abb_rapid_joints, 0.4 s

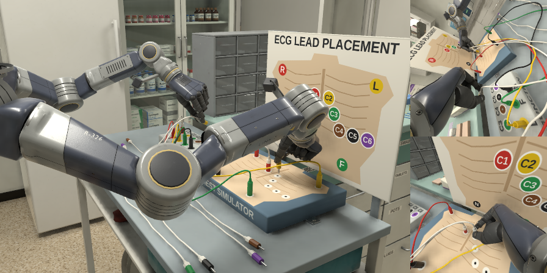R joints 33 73 -52 44 86 -67 -1, 694 -204 93, -10 56 -82, 98 18 0, 0, tips 14 35 126, 16 56 127, 7 44 67, -10 42 60, -21 40 54. L joints 31 72 -58 70 84 -68 -60, 639 99 125, 40 -7 -91, -15 98 -14, 0, tips 14 -36 125, 16 -58 126, 7 -45 63, -10 -43 56, -22 -42 51. Torso joints 528. Base. Camera 108 -844 422, 48 82 -31, 86 -51 -1
T_ROB_R: MoveAbsJ [32.5,72.7,-52.4,44.2,86.2,-66.9,-0.6], vmax, fine, tool0;
T_ROB_R: g_MoveTo 0.0;
T_ROB_R: Set_thumb [13.6,35.4,125.6];
T_ROB_R: Set_index [16.4,56.2,126.8];
T_ROB_R: Set_middle [6.7,44.1,67.3];
T_ROB_R: Set_ring [-9.6,41.7,59.9];
T_ROB_R: Set_little [-21.2,40.3,54.3];
T_ROB_L: MoveAbsJ [31.1,71.9,-57.6,70.0,84.0,-67.7,-60.2], vmax, fine, tool0;
T_ROB_L: g_MoveTo 0.3;
T_ROB_L: Set_thumb [14.3,-36.1,124.8];
T_ROB_L: Set_index [16.4,-57.7,126.3];
T_ROB_L: Set_middle [6.6,-45.1,63.3];
T_ROB_L: Set_ring [-10.1,-42.7,55.6];
T_ROB_L: Set_little [-21.9,-41.9,51.1];
Set_torso [527.7];
Set_base [0.0,0.0,0.0];

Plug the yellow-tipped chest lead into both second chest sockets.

T_ROB_R: MoveAbsJ [32.5,72.9,-52.4,44.2,86.2,-67.0,-0.5], vmax, fine, tool0;
T_ROB_R: Set_thumb [16.6,46.6,122.5];
T_ROB_R: Set_index [17.4,46.7,124.0];
T_ROB_R: Set_middle [6.7,44.1,67.4];
T_ROB_R: Set_ring [-9.7,41.7,60.0];
T_ROB_R: Set_little [-20.9,40.3,54.3];
T_ROB_L: MoveAbsJ [31.7,75.1,-54.9,66.5,86.0,-70.5,-45.5], vmax, fine, tool0;
T_ROB_L: g_MoveTo 0.0;
T_ROB_L: Set_thumb [16.5,-48.1,121.1];
T_ROB_L: Set_index [18.0,-45.5,122.3];
T_ROB_L: Set_middle [6.6,-44.6,63.5];
T_ROB_L: Set_ring [-10.1,-42.8,55.5];
T_ROB_L: Set_little [-21.4,-41.5,51.7];
Set_torso [526.2];
Set_base [0.1,0.0,0.0];
